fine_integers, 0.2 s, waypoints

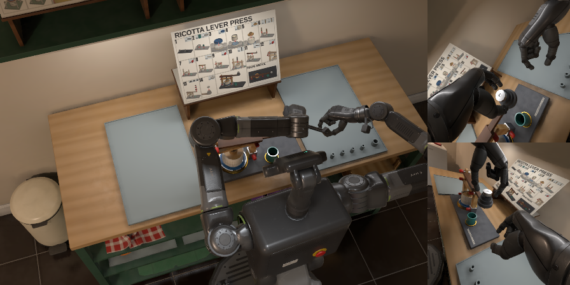R 352 -327 180, 1 37 -93, 76 60 25, 15, tips 15 26 124, 15 69 125, 7 43 74, -10 41 66, -22 39 60. L 379 -196 242, 14 2 -99, -82 56 -10, 44, tips 15 -18 125, 23 -76 126, 6 -77 125, -10 -40 65, -22 -39 59. Base. Camera -410 425 1708, 48 -19 -86, -35 -94 1
35180,-32735,18045,-12418,-26725,-5278,1512,1539,2595,12389,1534,6884,12513,655,4330,7378,-991,4063,6646,-2153,3876,5986,37905,-19570,24228,-14162,26542,-709,4370,1517,-1768,12454,2350,-7623,12562,631,-7653,12502,-1018,-3976,6544,-2156,-3920,5930,0,0,0

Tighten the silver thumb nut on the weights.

35250,-32722,18030,-12487,-26685,-5257,1602,1552,2589,12391,1530,6839,12506,651,4340,7400,-996,4069,6590,-2112,3925,5947,37967,-19548,23638,-14226,26660,-666,3391,1516,-2268,12454,2350,-7023,12562,631,-7153,12502,-1021,-3982,6560,-2147,-3951,5896,-25,-6,0
